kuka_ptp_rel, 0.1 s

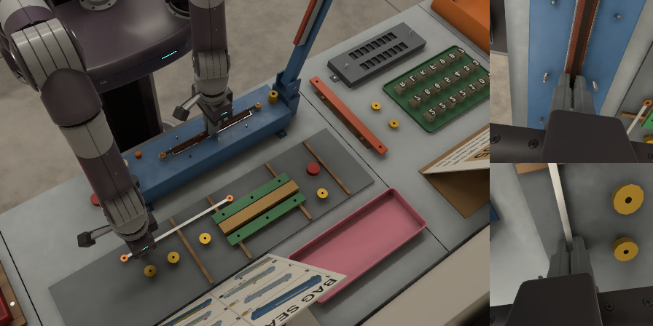R joints 1 40 29 84 0 27 -90, 476 -199 16, -1 0 -100, 100 -1 -1, 6. L joints -22 12 36 115 0 18 112, 325 80 81, -1 0 -100, 100 1 -1, 6. Torso joints 680. Base. Camera 868 -244 973, -40 32 -86, 56 83 5

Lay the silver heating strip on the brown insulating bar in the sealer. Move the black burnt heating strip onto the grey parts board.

R: GRIP(7.3)
L: PTP_REL {A1 0.12, A2 -0.91, A3 -0.84, A4 0.24, A5 -0.03, A6 1.51, A7 -0.09}
L: GRIP(7.3)
